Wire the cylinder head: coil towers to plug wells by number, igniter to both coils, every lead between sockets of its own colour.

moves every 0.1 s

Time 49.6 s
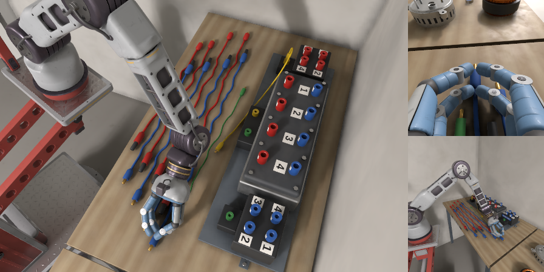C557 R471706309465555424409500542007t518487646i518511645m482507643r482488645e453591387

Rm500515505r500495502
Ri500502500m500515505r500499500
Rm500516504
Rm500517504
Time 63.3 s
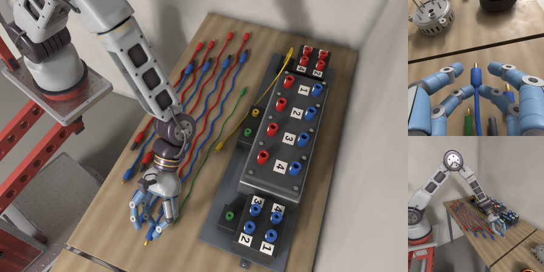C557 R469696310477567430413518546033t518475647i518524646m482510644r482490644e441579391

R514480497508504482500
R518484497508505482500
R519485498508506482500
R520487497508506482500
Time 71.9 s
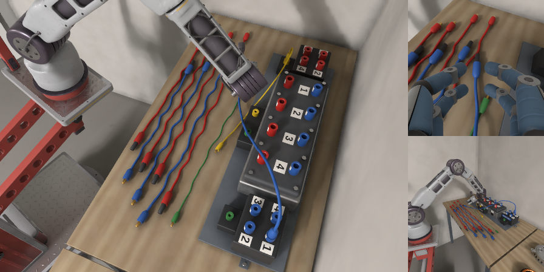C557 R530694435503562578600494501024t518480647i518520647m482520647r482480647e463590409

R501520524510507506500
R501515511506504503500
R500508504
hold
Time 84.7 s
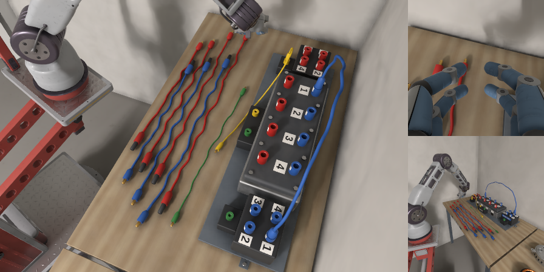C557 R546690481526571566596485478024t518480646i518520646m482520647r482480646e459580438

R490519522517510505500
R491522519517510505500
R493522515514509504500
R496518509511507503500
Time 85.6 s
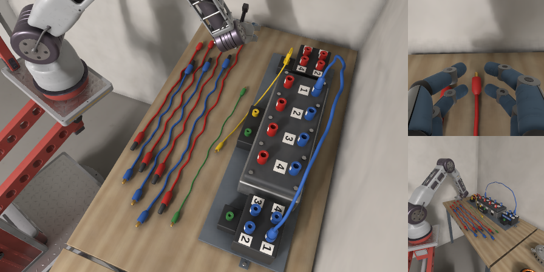C557 R542699489533554577592499461024t518480646i518520646m482520647r482480646e466588439

R501513500t500504500i500496500m500496500r500504500
R501518500t500509497i500487496m500487496r500513496
R501517500500501500500t500501500i500499500m500499500r500500501
R500513500t500500501i500501501m500500501r500500501
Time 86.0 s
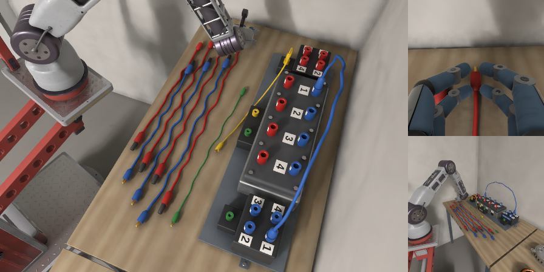C557 R543705489534554577592499460010t518486645i518512645m482512645r482487645e469592440

R500507500t500510496i500486494m500486494r500514494
R500502500t500500501i500501501m500501501r500500501
R500501500r500497501
Rm500507502r500494502
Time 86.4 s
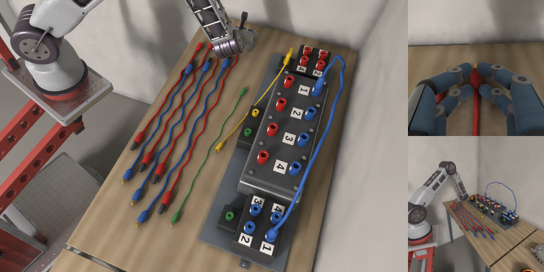C557 R543707489534554577592499460009t518486646i518512645m482513646r482487646e470593440

Rm500504501
Rm500501500r500499500
Rt500491500i500510500m500480491r500520491
Ri500509500r500520491
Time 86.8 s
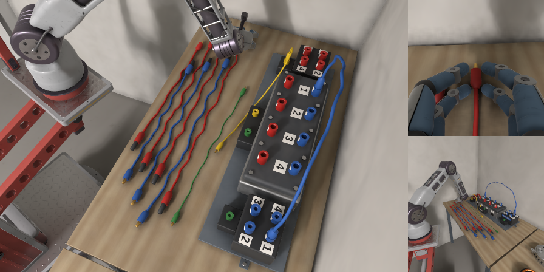C557 R543707489534554577592499460019t518482647i518517647m482512645r482488645e470593440

Rm500481490r500519490
Rm500481490r500519490
hold
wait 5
R500497500
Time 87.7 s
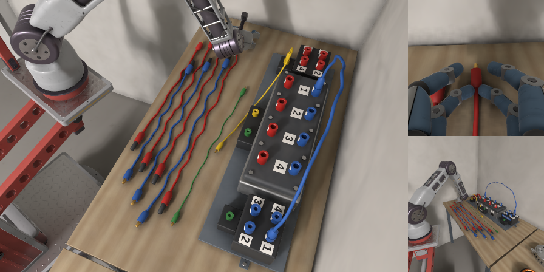C557 R543707489534554577592499460032t518475647i518524647m482510644r482490644e470593440

R500492500499500500500
R499482501494499498500
R499475502488499495500
R501470502483498493500
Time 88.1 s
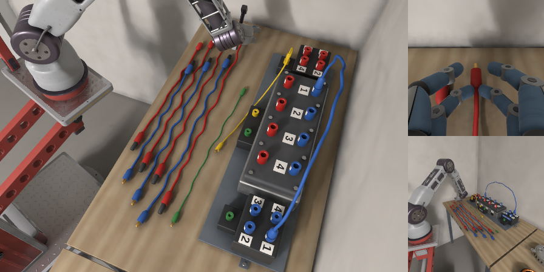C557 R542701489535559573592494461032t518475647i518524647m482510644r482490644e465587441

R505472499481498493500
R512474496481497494500
R517479492481496494500
R520481490481495494500
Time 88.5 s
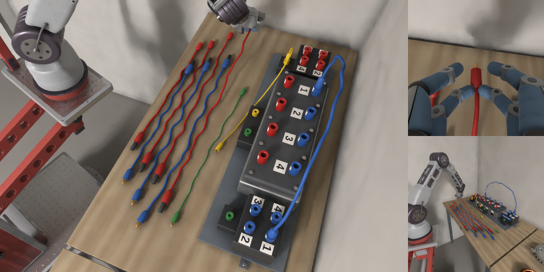C557 R547692487538573557592477469032t518475647i518524647m482510644r482490644e456578445

R520483489481495493500
R521483488481494494500
R520485488481493494500
R521485487481493495500
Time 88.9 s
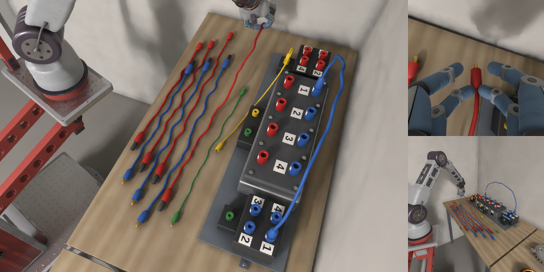C557 R555685482540583539592463485032t518475647i518524647m482510644r482490644e454577447

R521486487481492495500
R522486486481492495500
R521487486481491496500
R521487486482491496500
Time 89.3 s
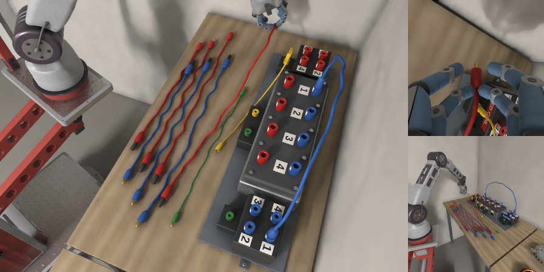C557 R563679476541589522590457506032t518475647i518524647m482510644r482490644e455578448

R521487485482490497500
R521487485482489497500
R522487485482489498500
R522488485483489498500
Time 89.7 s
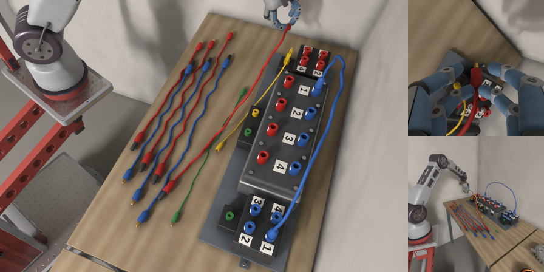C557 R572674469541591506586459530032t518475647i518524647m482510644r482490644e459582450

R522489484483488499500
R523489483483488500500
R523490483483488500500
R524492483484487501500
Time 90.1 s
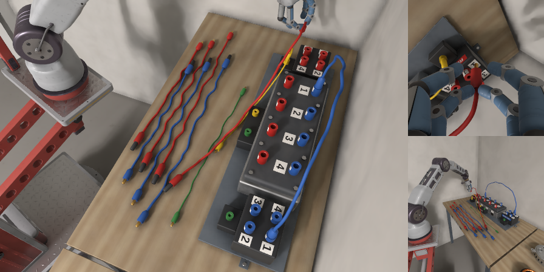C557 R581670462541591492579469552032t518475647i518524647m482510644r482490644e465588451

R524493483484487501500
R525496482484487502500
R524498482484487502500
R523505482485487503500
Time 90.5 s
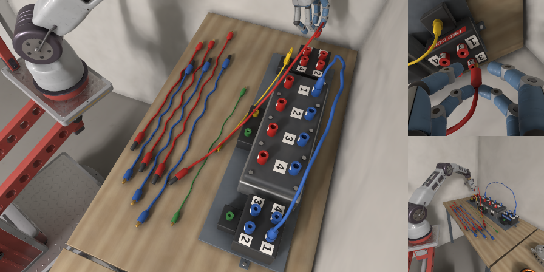C557 R590668454541589480568485571032t518475647i518524647m482510644r482490644e472597451

R520509484487488504500
R515512489490491503500
R509509494493494502500
R503505498
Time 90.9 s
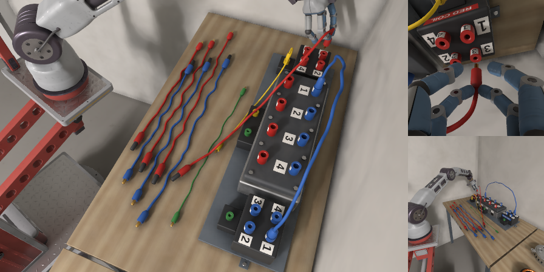C557 R596672449539588473558499581032t518475647i518524647m482510644r482490644e478607451

R501502499
hold
hold
hold
R500502501498499500500
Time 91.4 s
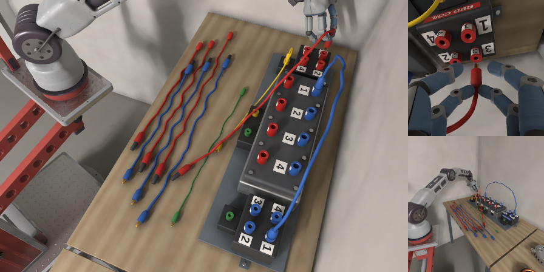C557 R597672448539588472558500582032t518475647i518524647m482510644r482490644e479608451

R500505501497499500500
R500508501
R500509500
R500509500499500500500
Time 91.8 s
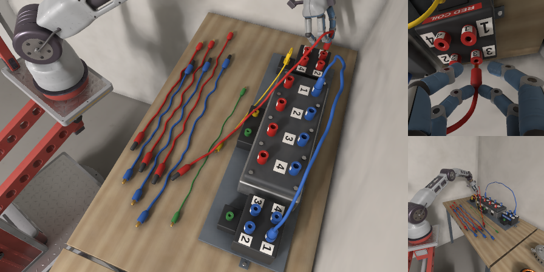C557 R597675448540587471557502582032t518475647i518524647m482510644r482490644e479608452

R500509501
R500510501
R500512500
R500513500
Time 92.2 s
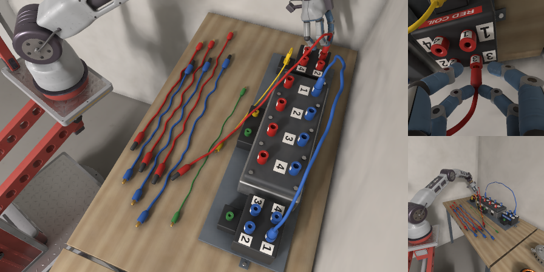C557 R597678448540587470557502582032t518475647i518524647m482510644r482490644e479609452

R500512500
R500513500
R500515500
hold
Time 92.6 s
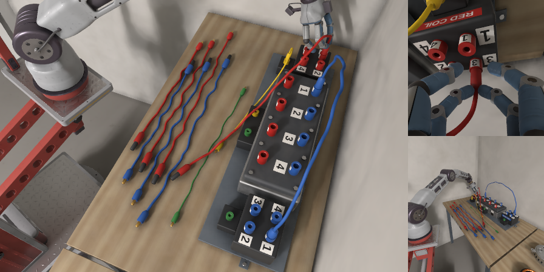C557 R597680448541586469557502582032t518475647i518524647m482510644r482490644e479610453

hold
R500507500
R500503500
R500500500
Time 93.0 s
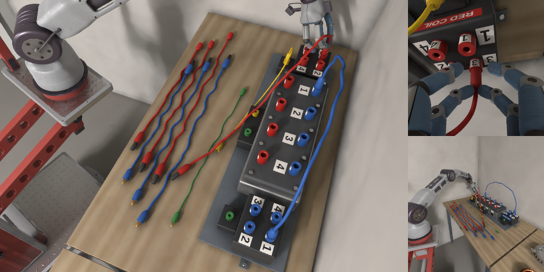C557 R597680449541586469557502582032t518475647i518524647m482510644r482490644e479610453

R500497500
hold
hold
hold
Rt500504500i500496500m500505503r500494503
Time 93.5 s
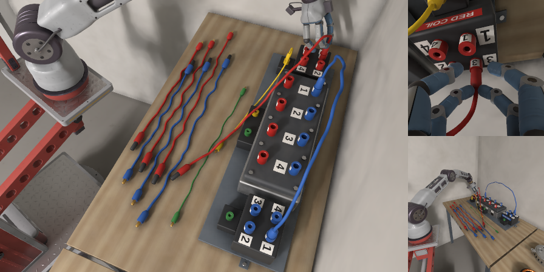C557 R597680448539587470557503582032t518475647i518524647m482510644r482490644e480610452

Rt500503499i500496499m500502502r500498502
R499498501t500507498i500491497m500496499r500504499
R497500501t500502500i500498500m500509501r500492501
R494499503m500509501r500491501
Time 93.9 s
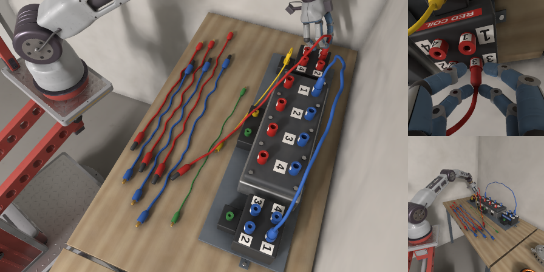C557 R597680449540587470557502582020t518481646i518518645m482511645r482488645e479609453

R489498507m500510502
R481496513500499502500m500504501r500496501
R470493518500496507500m500501500r500499500
R460490520499493511500
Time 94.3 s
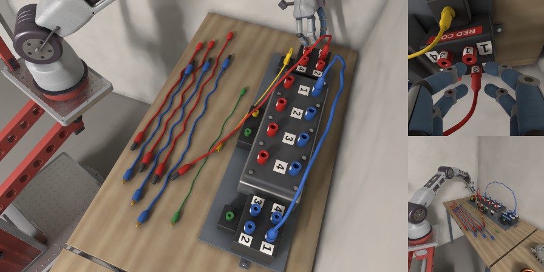C557 R589678454537588471555504583023t518480647i518520646m482520647r482480647e475602454

R452489517499491515500
R449493504499490517500
R450497484499489518500
R453502468499489519500
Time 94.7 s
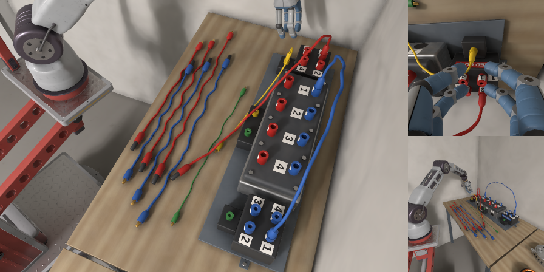C557 R569675456522594474541515590023t518480647i518520646m482520647r482480646e466590454

R457504459499489519500
R460505456499489518500
R461506454499489518500
R463506453498490518500
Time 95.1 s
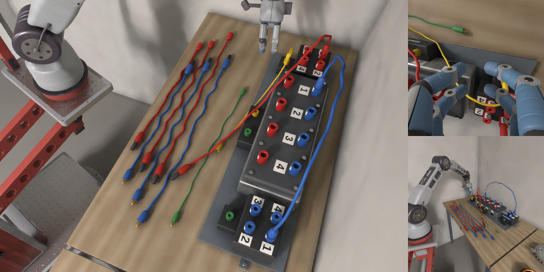C557 R551677440502597475521524595023t518480647i518520646m482520647r482480646e461583446

R465507453498490518500
R466507452498489518500
R467507451499489519500
R467508451498489519500
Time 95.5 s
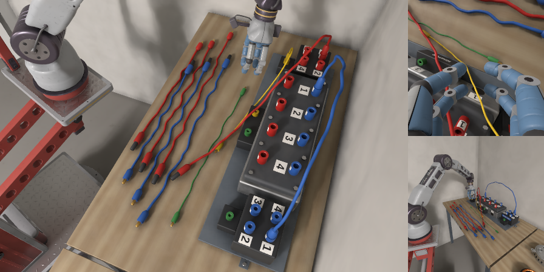C557 R536679421482595473500527596023t518480647i518520646m482520647r482480646e460582438

R468508451498489518500
R468508452498489518500
R469509451498489518500
R469510452498489518500
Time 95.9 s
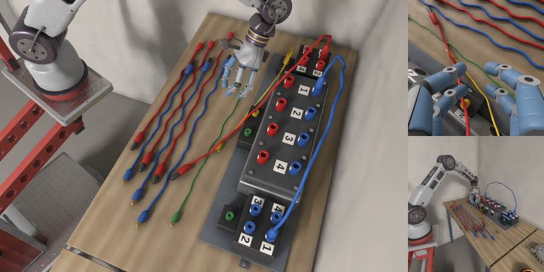C557 R522683402463587468479526594023t518480647i518520646m482520647r482480646e461583430

R469510452498489518500
R469511452498489518500
R470513452498489517500
R470514453498489517500
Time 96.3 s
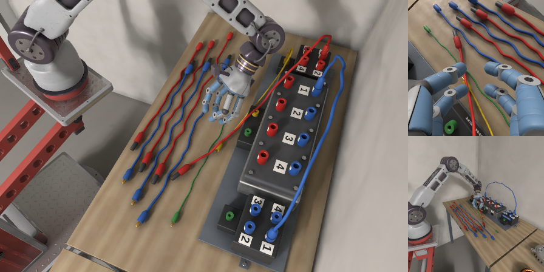C557 R508687382449576460459519589023t518480647i518520646m482520647r482480646e463585422

R471515453498489518500
R471519454498489518500
R472522456499489517500
R477523465499491515500
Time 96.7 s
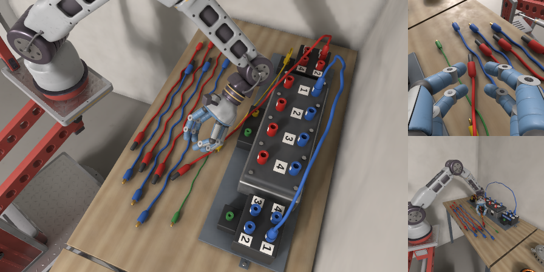C557 R495694364439562451442507581023t518480647i518520646m482520647r482480646e466591414

R486522477499493511500
R494517489499495507500
R498508496499498503500
hold
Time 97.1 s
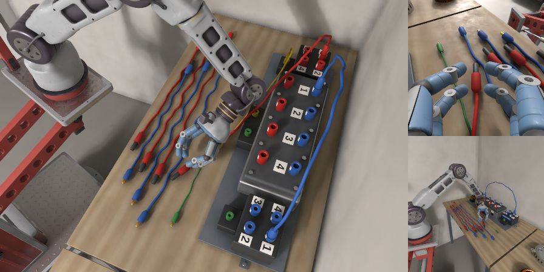C557 R491700358435554446436500577023t518480647i518520646m482520647r482480646e469596411

R500500500
hold
R500501500t500502500i500499500m500498500r500501500
R500505500t500504500i500496500m500496500r500504500
R499511500500499500500t500510496i500486495m500486495r500513495
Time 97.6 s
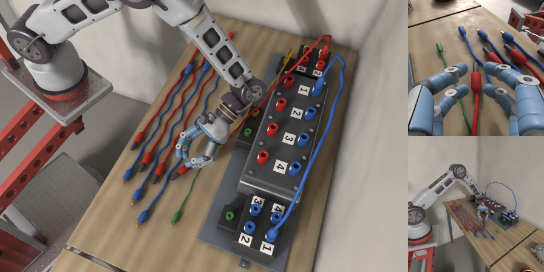C557 R491701358435554446436501577018t518483646i518517646m482517646r482482646e469597411

R499515500t500501500i500499500m500499500r500501500
R500515500t500499500i500500501m500500501r500500501
R500511500t500510497i500486495m500486495r500514495
R500507500t500499501i500502501m500502501r500499501
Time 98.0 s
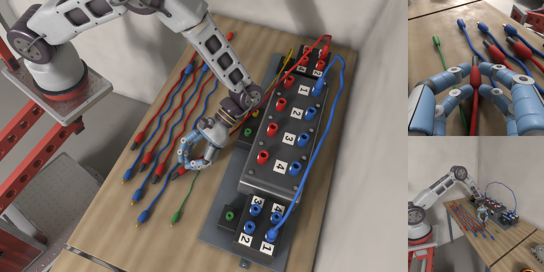C557 R490707358436554446436501577001t518490644i518507644m482510645r482489644e471600410

hold
Rm500507502r500494502
Rt500498501
Rm500501500r500499500
hold
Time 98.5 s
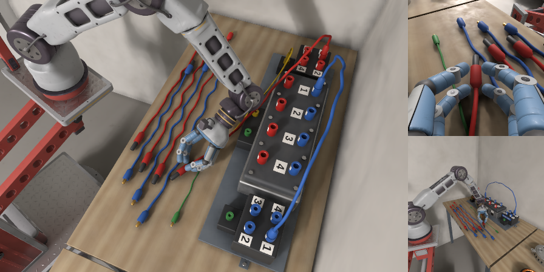C557 R490707358436554446436501577015t518484647i518516646m482516647r482484646e472601410

Rt500492500i500509500m500480491r500520491
hold
Rm500481490r500519490
Rm500481490r500519490
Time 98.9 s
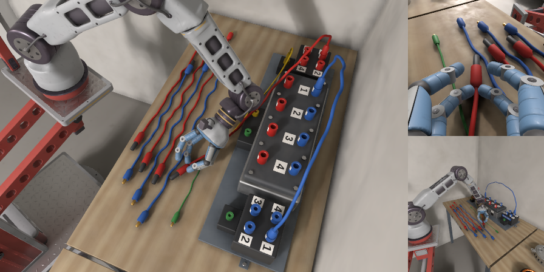C557 R490707358436554446436501577031t518476647i518524647m482510644r482490644e472600410

hold
hold
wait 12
R500497500
R500492500500500499500
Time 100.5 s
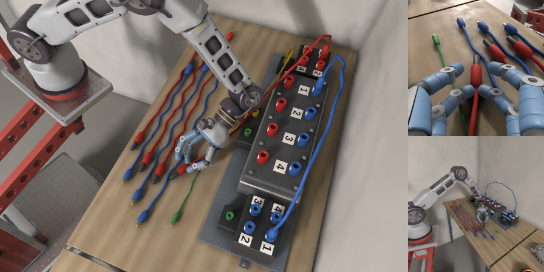C557 R490707358436554446436501577032t518476647i518525647m482510644r482490644e471600410

R499483500501500494500
R497476500503500489500
R498471500505501484500
R501471501505501482500
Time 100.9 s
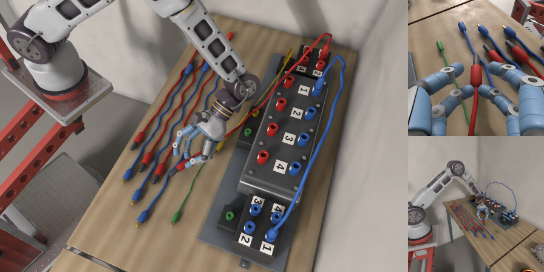C557 R490699358444564448437507577032t518476647i518525647m482510644r482490644e463589411

R507472502505502481500
R512475504505502482500
R516477505506503482500
R516478506506503482500
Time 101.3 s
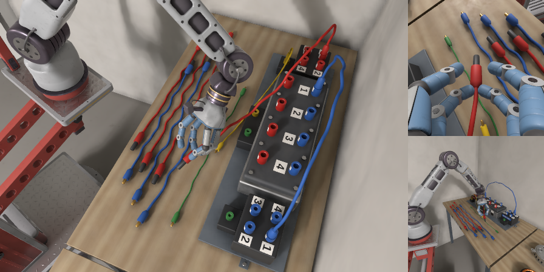C557 R495689359461580454442518580032t518476647i518525647m482510644r482490644e451577413

R517479506506504481500
R517480506506504482500
R518481506506505482500
R518482507506505482500
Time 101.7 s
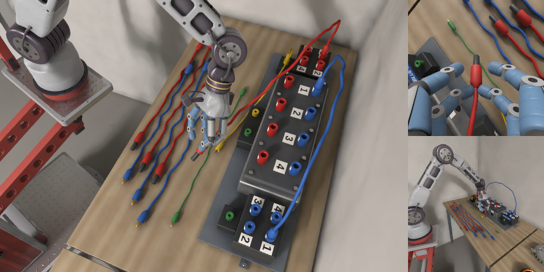C557 R503681361480590462453526584032t518476647i518525647m482510644r482490644e442570415

R519482507507505482500
R519482507507506483500
R520482506507506483500
R520483507507506483500
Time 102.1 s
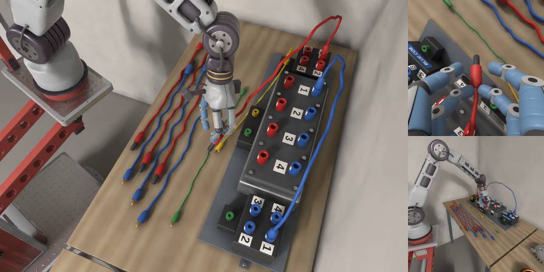C557 R511674364500595470467528590032t518476647i518525647m482510644r482490644e435566416

R520483507508507483500
R521484508508507484500
R522484507508507484500
R523485507509508484500
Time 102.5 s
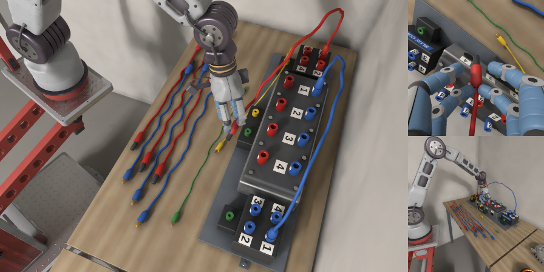C557 R520667367520596478482525595032t518476647i518525647m482510644r482490644e431564416

R524486506510508485500
R525487507510508485500
R526489506509508485500
R526491506510509485500
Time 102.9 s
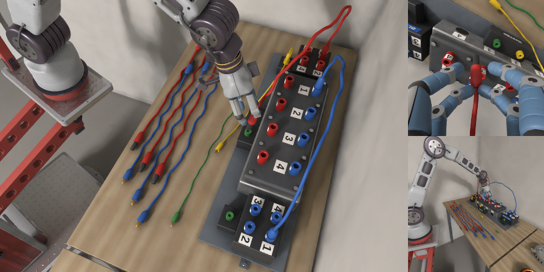C557 R531662370538591487498515599032t518476647i518525647m482510644r482490644e430563416

R527495504510508486500
R526498503510508488500
R521501501508506491500
R514501500505504494500
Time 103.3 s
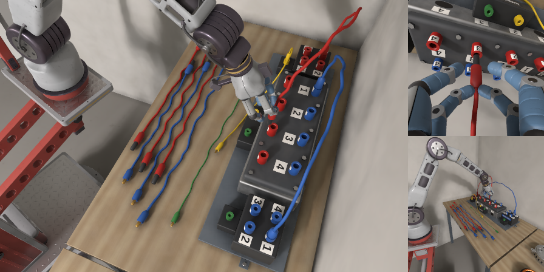C557 R542660371552585493511502599032t518476647i518525647m482510644r482490644e432565414

R507501500502502496500
hold
hold
hold
